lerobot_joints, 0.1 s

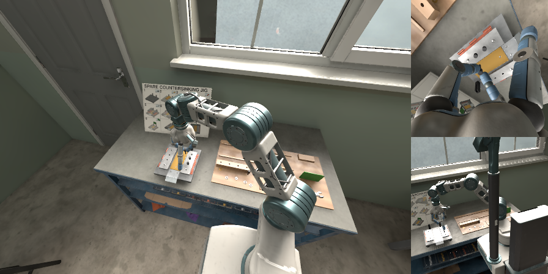R joints 6 -68 37 75 -1 69 -35, 444 390 124, -1 -1 -100, -12 99 0, 7, tips 0 -11 157, 108 0 151, 0 15 157, -98 0 156. Torso joints 578. Base. Camera 17 181 728, 65 16 -74, 24 -97 0
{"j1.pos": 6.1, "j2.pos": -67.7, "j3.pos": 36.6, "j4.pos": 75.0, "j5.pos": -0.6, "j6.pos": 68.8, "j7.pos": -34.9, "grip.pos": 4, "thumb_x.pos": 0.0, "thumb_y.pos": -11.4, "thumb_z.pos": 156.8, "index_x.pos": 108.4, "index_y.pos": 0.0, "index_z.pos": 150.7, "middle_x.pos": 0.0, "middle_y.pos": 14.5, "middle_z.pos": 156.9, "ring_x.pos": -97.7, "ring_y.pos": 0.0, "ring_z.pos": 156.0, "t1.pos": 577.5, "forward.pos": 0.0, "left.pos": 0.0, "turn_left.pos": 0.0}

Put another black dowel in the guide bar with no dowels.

{"j1.pos": -2.9, "j2.pos": -60.5, "j3.pos": 42.3, "j4.pos": 65.7, "j5.pos": 0.5, "j6.pos": 72.2, "j7.pos": -35.5, "grip.pos": 0, "thumb_x.pos": 0.0, "thumb_y.pos": -2.7, "thumb_z.pos": 151.4, "index_x.pos": 108.8, "index_y.pos": 0.0, "index_z.pos": 150.4, "middle_x.pos": 0.0, "middle_y.pos": 0.1, "middle_z.pos": 149.5, "ring_x.pos": -97.6, "ring_y.pos": 0.0, "ring_z.pos": 156.0, "t1.pos": 577.5, "forward.pos": 0.0, "left.pos": 0.0, "turn_left.pos": 0.0}
